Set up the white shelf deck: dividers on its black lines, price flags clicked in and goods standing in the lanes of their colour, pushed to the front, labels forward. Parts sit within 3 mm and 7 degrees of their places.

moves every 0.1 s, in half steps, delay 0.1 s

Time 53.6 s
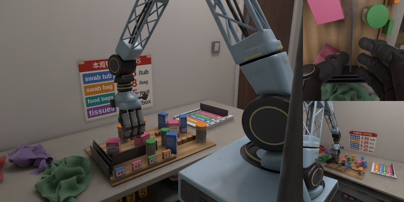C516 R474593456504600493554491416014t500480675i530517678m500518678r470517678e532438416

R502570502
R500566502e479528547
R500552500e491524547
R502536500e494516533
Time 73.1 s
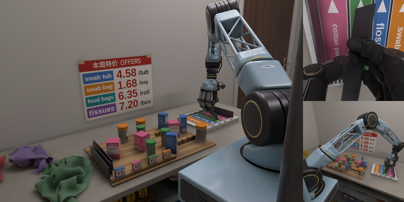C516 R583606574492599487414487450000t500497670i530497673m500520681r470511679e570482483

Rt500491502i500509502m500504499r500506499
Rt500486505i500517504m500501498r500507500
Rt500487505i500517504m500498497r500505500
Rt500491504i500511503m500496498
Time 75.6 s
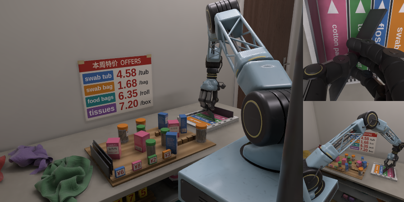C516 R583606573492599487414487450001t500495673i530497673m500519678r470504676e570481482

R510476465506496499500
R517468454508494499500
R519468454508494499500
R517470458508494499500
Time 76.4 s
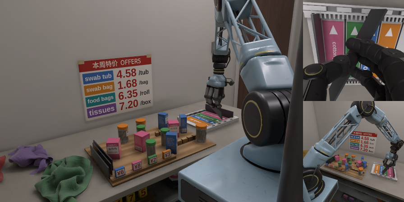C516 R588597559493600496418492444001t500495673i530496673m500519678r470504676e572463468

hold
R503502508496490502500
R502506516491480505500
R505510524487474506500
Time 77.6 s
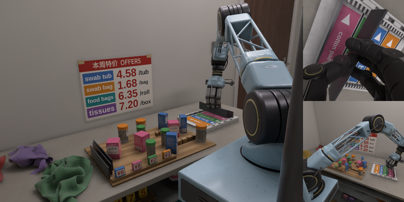C516 R589603570486595471454468417001t500495673i530495673m500519678r470504676e582487486

hold
hold
hold
R498500500
R498500500502498500500
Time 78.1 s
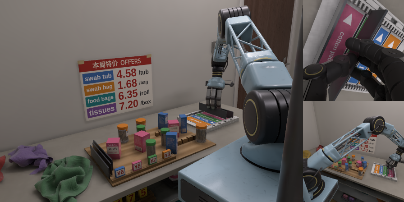C516 R589604570486595471454468417001t500495673i530495673m500519678r470503676e582488486

hold
R498500498504498498500
hold
R498502498502498498500
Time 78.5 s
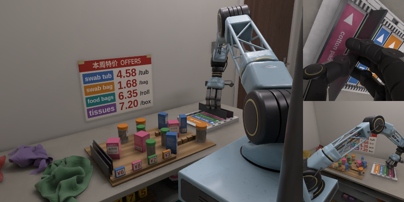C516 R589604570488595473455470416001t500495673i530495673m500519678r470503676e582486486

R500506500
R500508500
R502508498
R502506498498500498500
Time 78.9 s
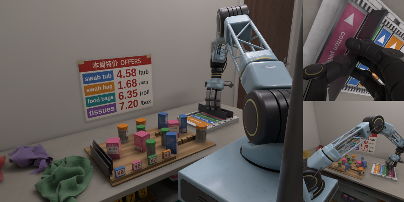C516 R589605569488595473455470415001t500495673i530495673m500519678r470503676e581487486

R500506500
R498508502498500498500
R500508500498500498500
R498510500
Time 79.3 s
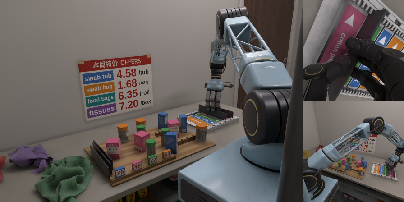C516 R589607569489595471455470416001t500495673i530495673m500519678r470503676e581489487

R498512500
R500500500t500513494m500483494r500490495
hold
hold
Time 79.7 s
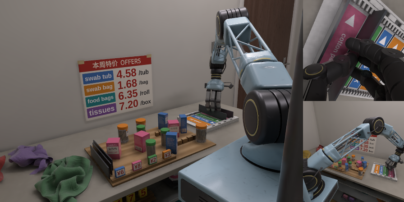C516 R589607569490595471455469416001t500495673i530495673m500519678r470503676e581489487

hold
hold
hold
R498500500
R500500498
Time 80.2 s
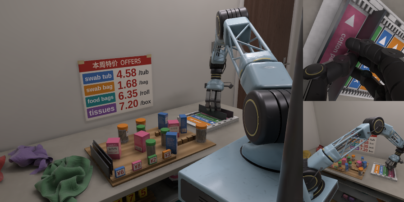C516 R589607569490595471455469416001t500495674i530495673m500519678r470503676e581489487

hold
R500500498498500498500
R500502498
R498502500498502498500
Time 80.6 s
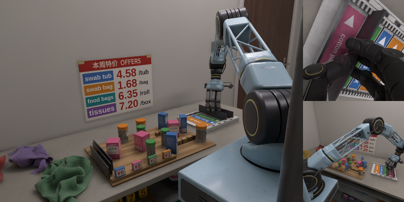C516 R589607569491595470455469416001t500495674i530495673m500519678r470503676e580489487

R498502500498502498500
R498504502496500498500
hold
R498502502498500498500
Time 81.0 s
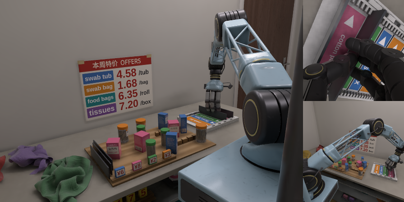C516 R589608569491594468454468417001t500495674i530495673m500519678r470503676e580491489

R498502500
hold
hold
Rt500487502i500499500m500508500r500511505
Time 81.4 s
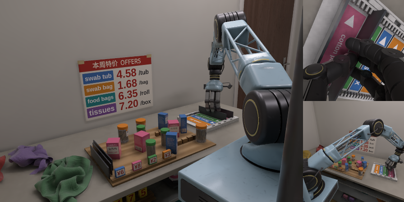C516 R589608570492594468454468417001t500495674i530495673m500519678r470503676e580492489

Rt500488501m500507499r500514505
Rt500489500r500514505
Rt500490501m500506500r500506502
Rt500496501m500502501r500499499
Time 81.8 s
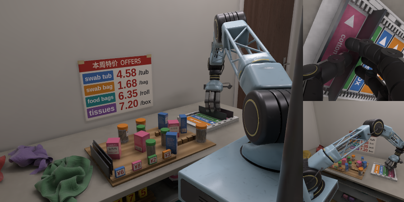C516 R589608570492594468454468417018t500484674i530494673m500526677r470516681e580492489

Rr500497498
Rt500500501r500497498
hold
hold
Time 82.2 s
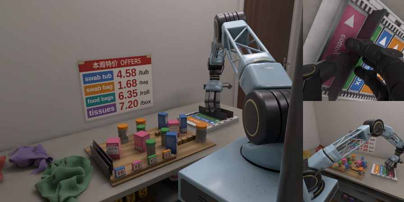C516 R589608570492594468454468417022t500481676i530494673m500527678r470513679e580492489

hold
R500488500
R500474500
R500468500
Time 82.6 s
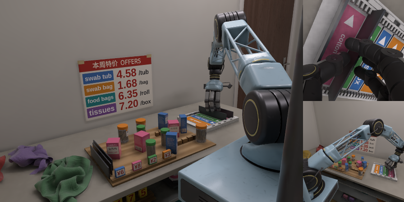C516 R589606570492594468454468417021t500482676i530494673m500526678r470513679e580491488

R500474500
R500486500
hold
hold
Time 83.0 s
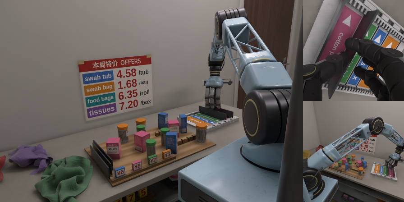C516 R589602570492594468454468417021t500482676i530494673m500526678r470513679e580489487

hold
R491478495500504498500t500499500i500522505m500491500r500504499
R478456486499512494500r500505499
R448444470501530488500i500521504r500505500
R420450455502550482500t500499500
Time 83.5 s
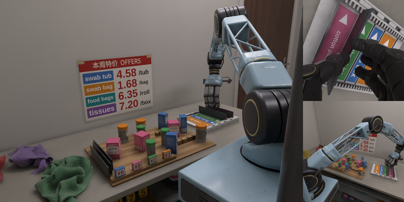C516 R586597568493595468448469421015t500481676i530511677m500520678r470516678e576482483

R399462445502560480500e417426445
R394476440501564478500e411436444
R392488440501566478500e413446444
R392494440502568480500e417452443
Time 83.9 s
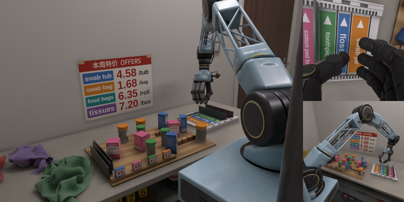C516 R565590556495596473415482451014t500480676i530518678m500518678r470518678e558468471

R392496440504568479500e419458443
R392498440504568481500e419464441
R392498438504568481500
R392500438504568483500
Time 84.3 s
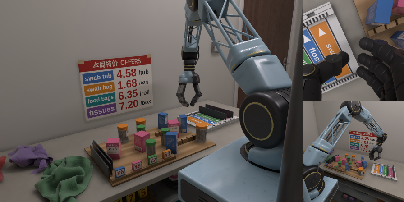C516 R542589543497598479400496499014t500480676i530518678m500518678r470518678e540459458

R392500440504568485500
R395498442504568485500
R397498441504566485500e426488436
R397500441505566487500e428492434
